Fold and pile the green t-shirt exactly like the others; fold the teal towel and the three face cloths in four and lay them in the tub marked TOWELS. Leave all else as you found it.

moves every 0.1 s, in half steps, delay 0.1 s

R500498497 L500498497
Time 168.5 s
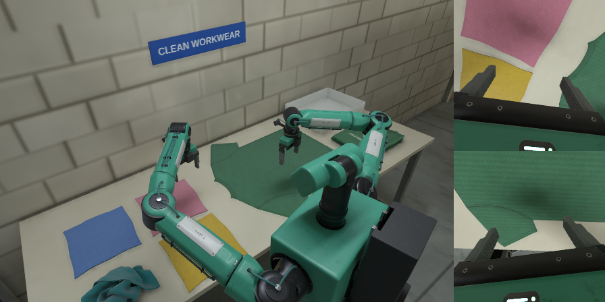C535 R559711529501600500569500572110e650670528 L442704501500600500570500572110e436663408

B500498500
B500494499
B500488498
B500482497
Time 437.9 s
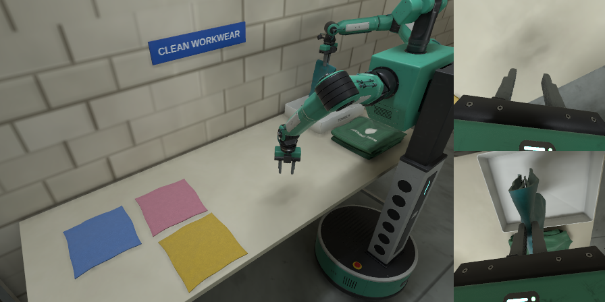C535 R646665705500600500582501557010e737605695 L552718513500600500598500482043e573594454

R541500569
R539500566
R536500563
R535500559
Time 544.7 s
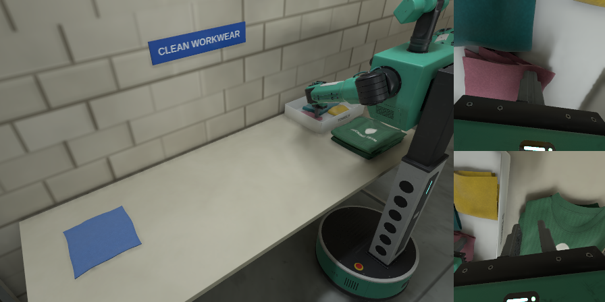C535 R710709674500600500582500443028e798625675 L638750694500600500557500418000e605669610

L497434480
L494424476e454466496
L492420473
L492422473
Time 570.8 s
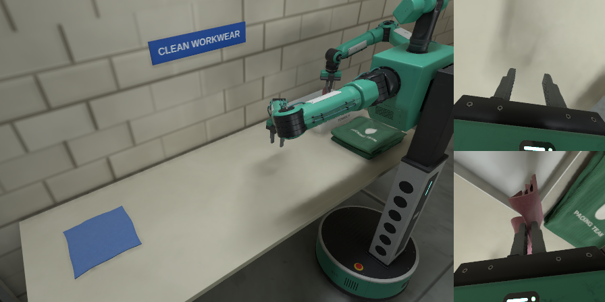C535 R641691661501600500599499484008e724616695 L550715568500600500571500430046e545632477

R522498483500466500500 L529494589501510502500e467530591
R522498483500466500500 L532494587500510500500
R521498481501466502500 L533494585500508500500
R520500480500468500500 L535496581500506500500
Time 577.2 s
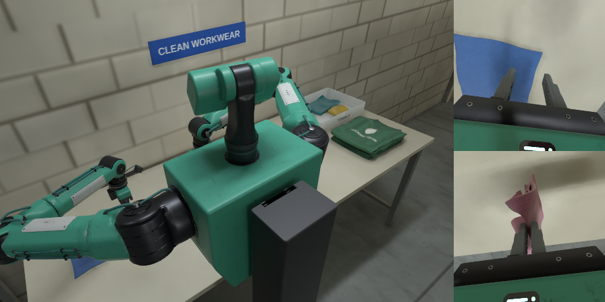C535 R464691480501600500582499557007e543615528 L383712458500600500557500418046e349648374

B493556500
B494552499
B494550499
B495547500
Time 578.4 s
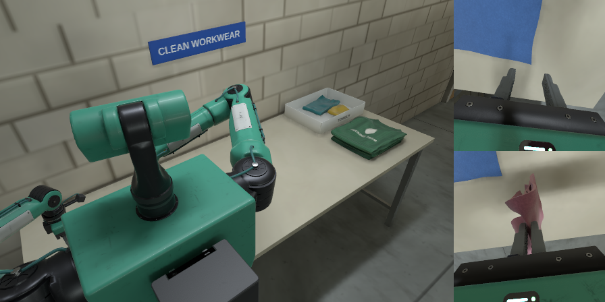C535 R423691444501600500583499556007e501615491 L343712423501600500557500418046e307648338

B498514499
B499509500
B500505500
hold
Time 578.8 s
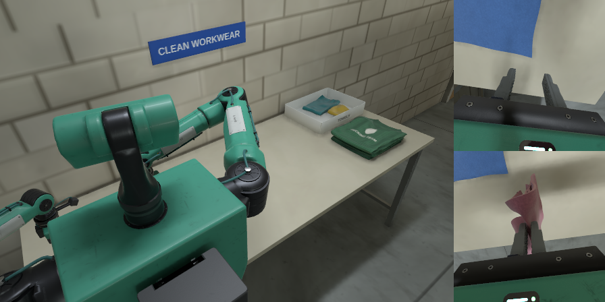C535 R419691441501600500583499556007e497615487 L339712419501600500557500418046e303648334

hold
hold
hold
hold
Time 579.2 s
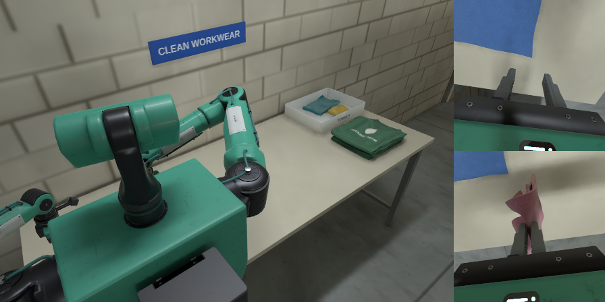C535 R419691441500600500583500556007e496615487 L339712419500600500556500417046e302648334

hold
hold
hold
hold
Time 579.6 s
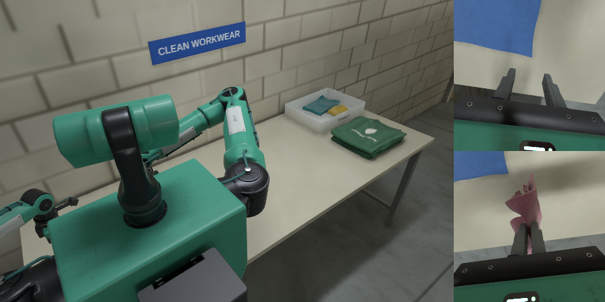C535 R419691441500600500583500556007e496615487 L339712419500600500556500417046e302648334

hold
hold
hold
hold
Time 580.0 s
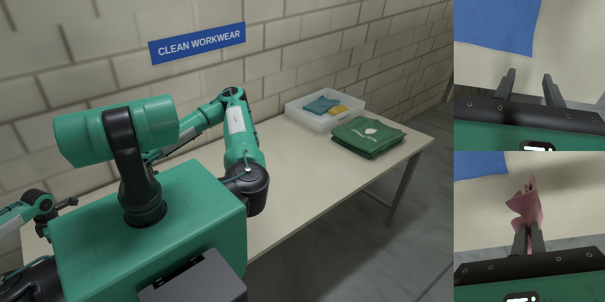C535 R419691441500600500583500556007e496615487 L339712419500600500556500417046e302648334

hold
hold
hold
hold
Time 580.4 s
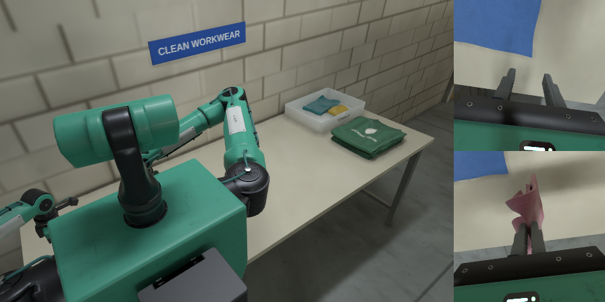C535 R419691441500600500583500556007e496615487 L339712419500600500556500417046e302648334

R500508497498500504500
R500518497495500509500
R500524497491500512500
R500526497491500512500
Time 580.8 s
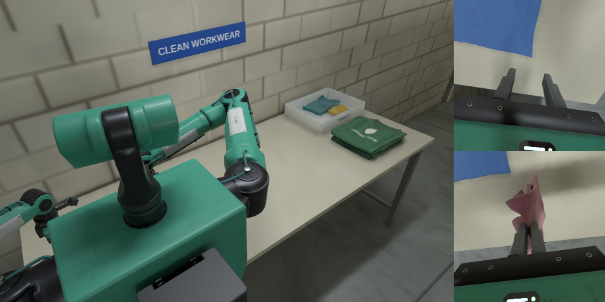C535 R419694441496600497583504556007e498617487 L339712419500600500556500417046e302648334

R499530496490500513500
R498530494489500516500
R498532494489500516500
R499534496488500517500
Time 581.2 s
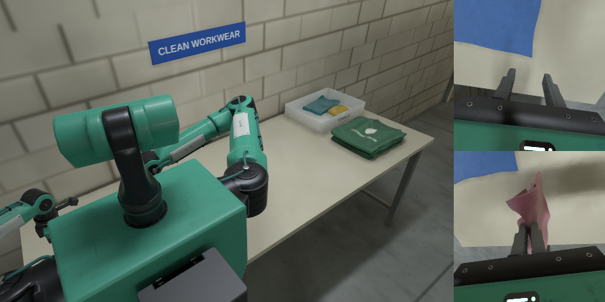C535 R418701440487599490582517555007e504624487 L339712419500600500556500417046e302648334

R498536497488500520500
R499536496488502520500
R500536497486502518500
R502538499485502519500e541534491
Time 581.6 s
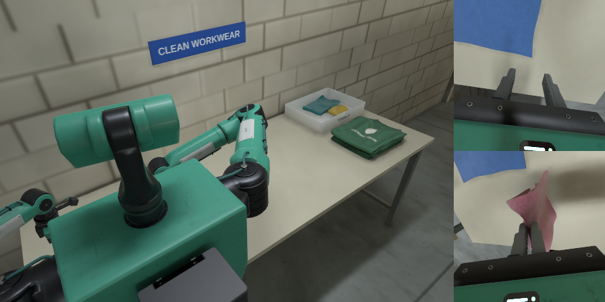C535 R418709439474595481579532552007e512633486 L339712419500600500556500417046e302648334

R506544501486502518500e541530491
R514548505489502516500
R533542520493502511500
R551536534
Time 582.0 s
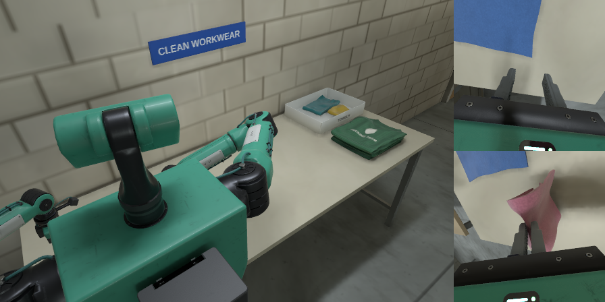C535 R419719440463589473575546548007e521640484 L339712419500600500556500417046e302648334

R560530542498500504500
R562528543
R564530544
R562530541498500501500
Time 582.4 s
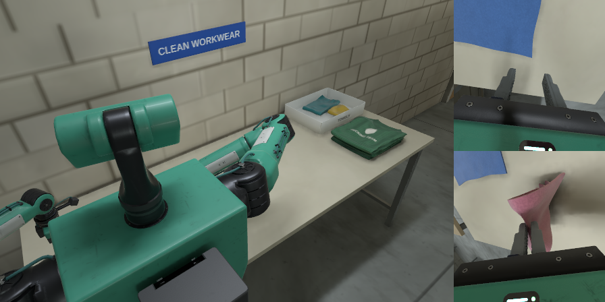C535 R432726449461587472574549547007e536641480 L339712419500600500556500417046e302648334

R559530540
R555530538500500503500e539494482
R554532537
R553532535500500503500
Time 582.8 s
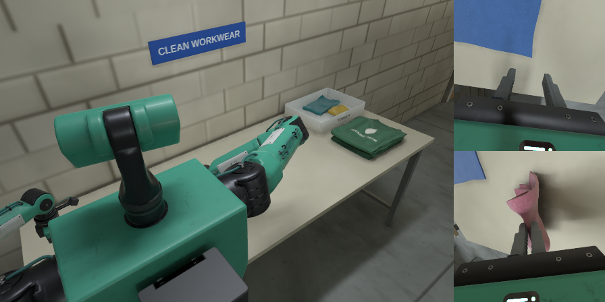C535 R444733458459587471573550546007e547641475 L339712419500600500556500417046e302648334

R549532533497500502500
R545532531
R542532528498502501500
R537534525500502503500
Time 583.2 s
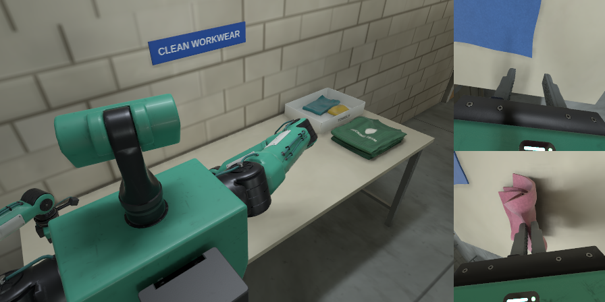C535 R454740465458586469573552545007e553641471 L339712420500600500556500417046e302648334

R532534521500500503500
R528534516500500503500
R520534512498500504500
R513532507
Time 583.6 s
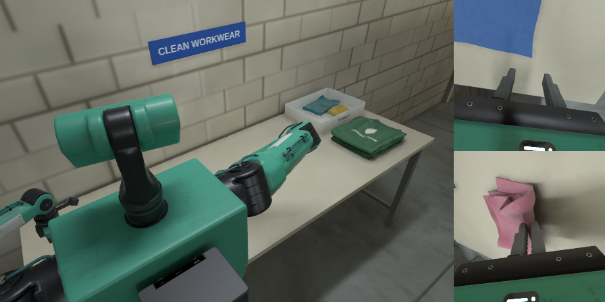C535 R461749470456584469571554544007e556645469 L339712420500600500556500417046e302648334

R507518502
hold
hold
R500500497
R500500497500500500521
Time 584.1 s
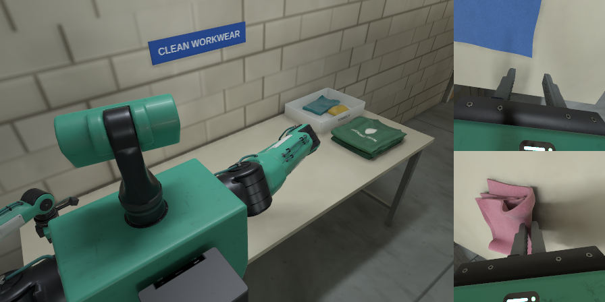C535 R462751471455584468571555544007e556646469 L339712419500600500556500417046e302648334

hold
R499496498
R499494498
R502492499
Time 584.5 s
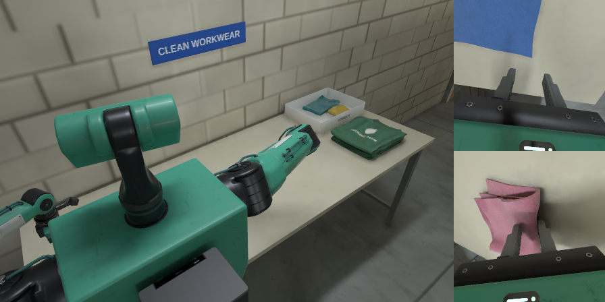C535 R462751471456584468571555544028e556646469 L339712420500600500556500417046e302648334

R503488500
R505482504
R512472506
R516466508
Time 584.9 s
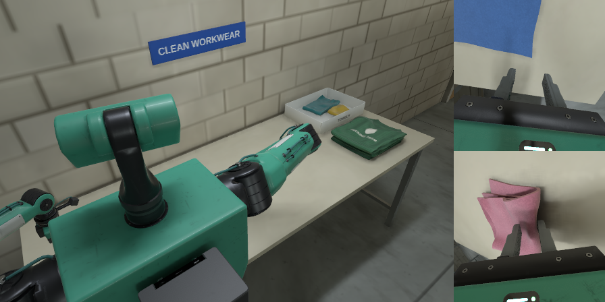C535 R463749471455584468571555544028e557645468 L339712420500600500556500417046e302648334

R511476504
R503490500
hold
hold
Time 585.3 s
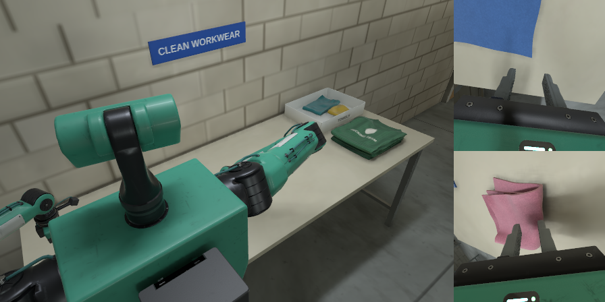C535 R465744472455584468571555544028e560643467 L339712419500600500556500417046e302648334

hold
hold
hold
R499496496
hold
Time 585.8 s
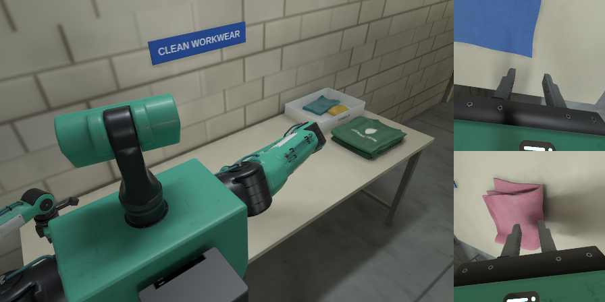C535 R465744472455584468571555544028e560643467 L339712420500600500556500417046e302648334

R499498498
hold
hold
R504476499e501486502
R508454501500502497500
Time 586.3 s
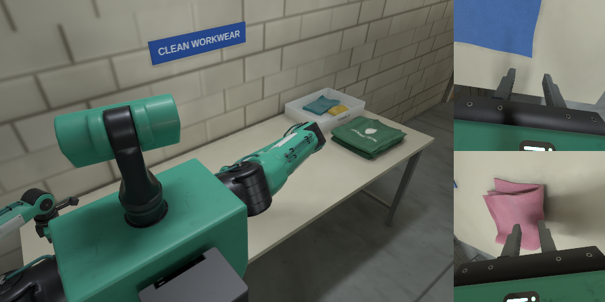C535 R465744472456584468571555544028e560643467 L339712420500600500556500417046e302648334

R504452495502510493500
R496464485503516488500
R488476479504520482500
R483484475505522481500
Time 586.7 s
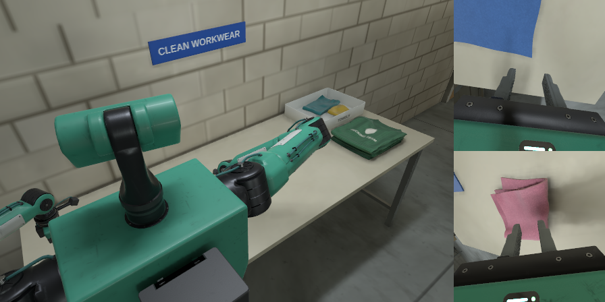C535 R465735471459587473578549539028e563637465 L339712419500600500556500417046e302648334

R480488470505526481500
R480490468504528479500
R481492466506528478500
R480492465506528478500
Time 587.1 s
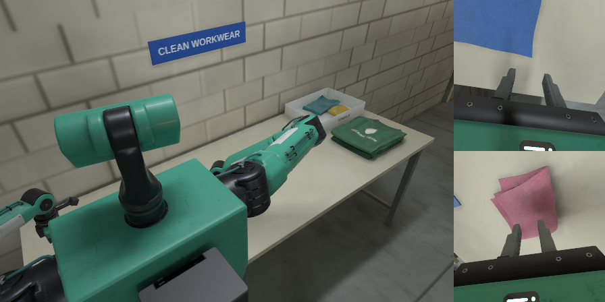C535 R461733465469594484591534524028e559637468 L339712420500600500556500417046e302648334

R479494466506530478500
R480494468506528478500
R483494468504526479500
R483492468505526481500e441510528
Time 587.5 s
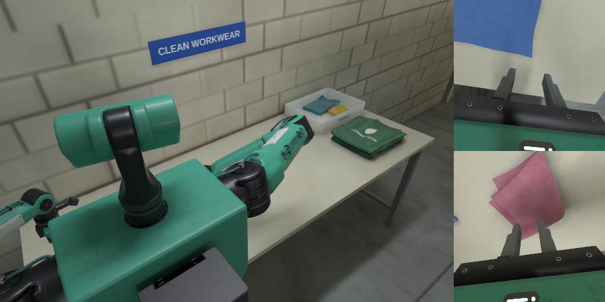C535 R457732459483598493598518506028e551639473 L339712420500600500556500417046e302648334

R484494469505524481500
R486494473504522482500
R489494476502518486500
R491496479501516489500
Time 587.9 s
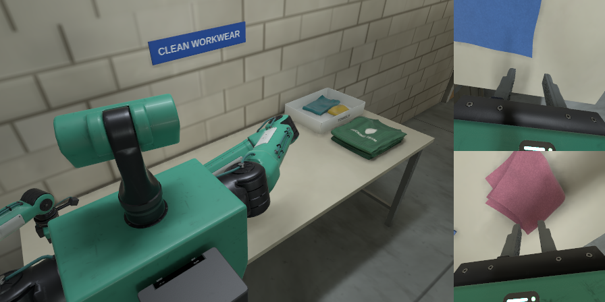C535 R453731453496600499599504489028e539641479 L339712420500600500556500417046e302648334

R495498486502508493500
hold
R502498499500500500500
hold
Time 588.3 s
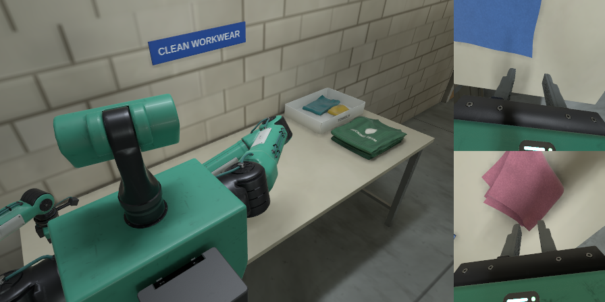C535 R452731451500600500599500484028e534643480 L339712419500600500556500417046e302648334

R502500499500502500516
R499502496502508499500
R498502494505514496500
R497504492508520497500
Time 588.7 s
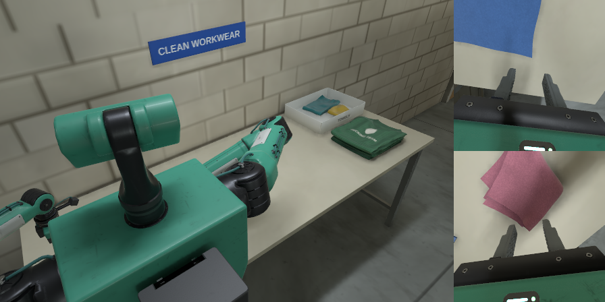C535 R452731451501600501598499480044e533643480 L339712419500600500556500417046e302648334

R497506492508522497500
R498506491506524495500
R498506491506528495500
R497506490509530495500
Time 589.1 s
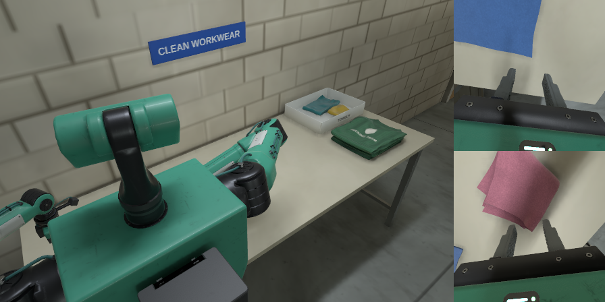C535 R452733450505600506593498463044e529646481 L339712419500600500556500417046e302648334

R497508490509530495500e468514505
R497508487508532494500
R497508490509532493500
R497510490511532494500
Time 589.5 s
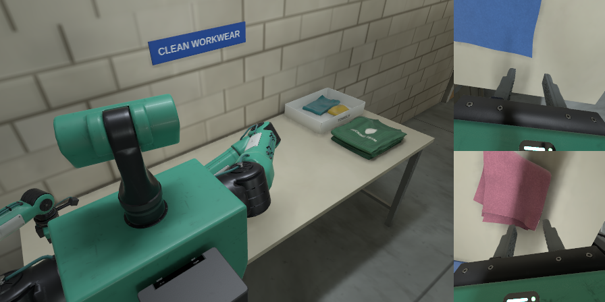C535 R451735448512599511580497440044e522651482 L339712419500600500556500417046e302648334

R499512488509530495500
R501514489508528494500
R501518492509526493500
R504526495508522494500
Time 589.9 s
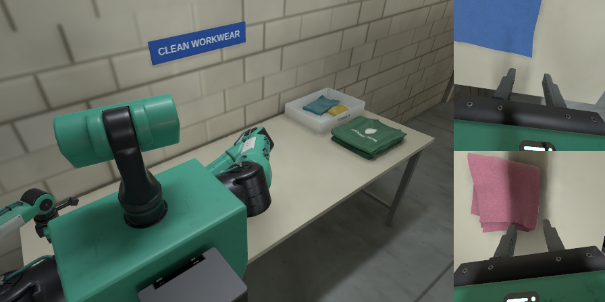C535 R450738446518597514567499426044e517654482 L339712419500600500556500417046e302648334

R506532498508518494500
R508538501506510495500
R510538503504504495500
R508524501
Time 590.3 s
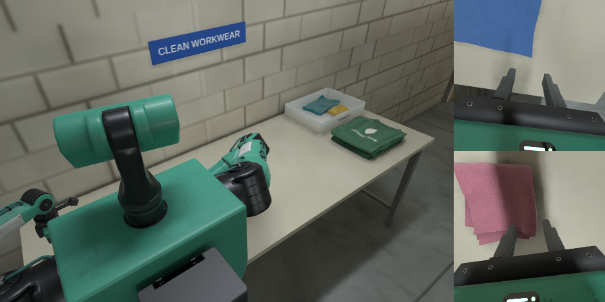C535 R451745446524596517558500419044e513660480 L339712419500600500556500417046e302648334

R503506500502500499500
R502498499
hold
R502498499500500500497
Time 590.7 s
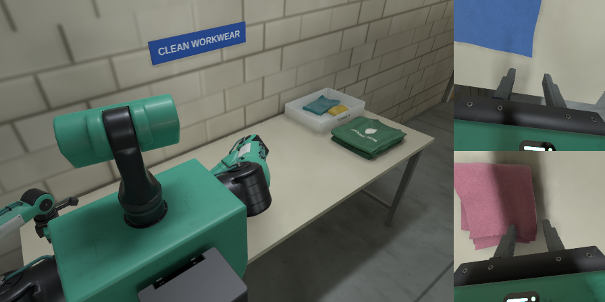C535 R452747447525595518558500419044e512662480 L339712419500600500556500417046e302648334

R502498499500500500496
R502498499500500500497
hold
R502498499501500502497
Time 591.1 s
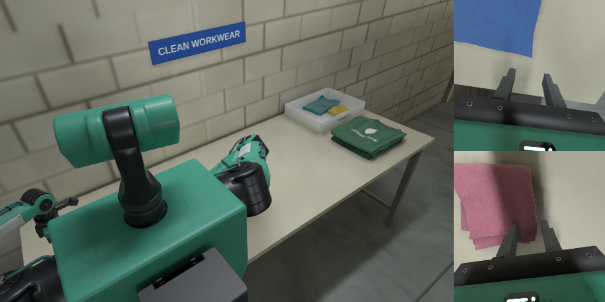C535 R452747447525595518558500419038e513662480 L339712419500600500556500417046e302648334

hold
R502500499500500500497
hold
R502498499500500500497
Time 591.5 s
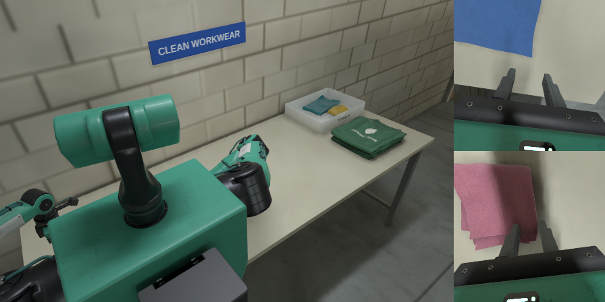C535 R452747447525595518558500419032e513661480 L339712419500600500556500417046e302648334

R502498499
R502498499500500500497
hold
R499498498500500500497
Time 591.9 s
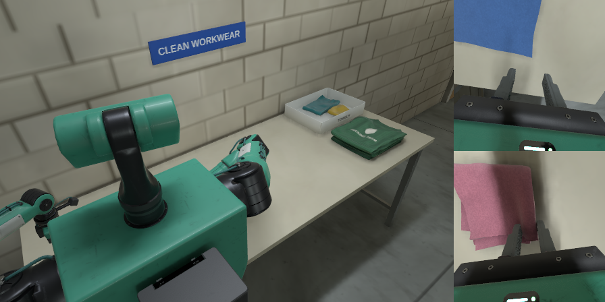C535 R452747447525595518558500419026e513661480 L339712419500600500556500417046e302648334

hold
R502500499500500500497
hold
R502498499500500500497
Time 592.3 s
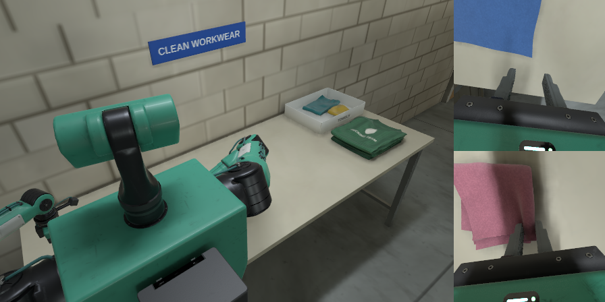C535 R452747447525595518558500419020e513662480 L339712419500600500556500417046e302648334

R502498499
R502498499500500500497
hold
R502498499500500500497
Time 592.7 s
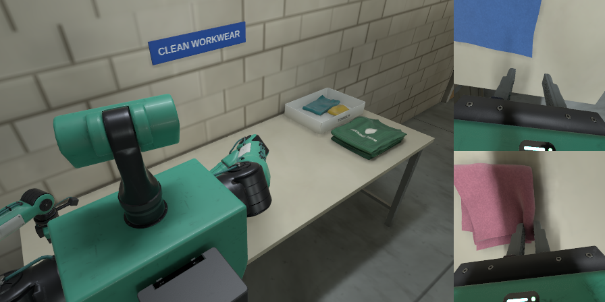C535 R452747447525595518558500419014e513661480 L339712419500600500556500417046e302648334

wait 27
R502500499501500502496
hold
hold
R500498497500500500506
hold
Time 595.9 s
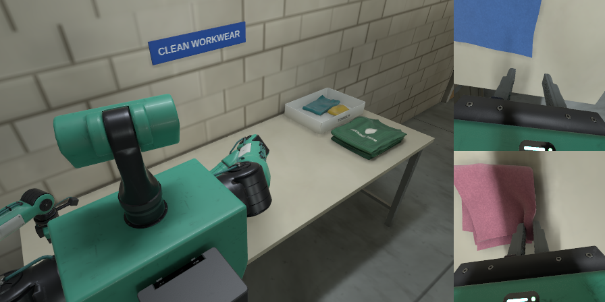C535 R452747447525595518558500419013e513662480 L339712419500600500556500417046e302648334

hold
hold
R504486502498500504500
R505474504493500508500
R509468505491500512500
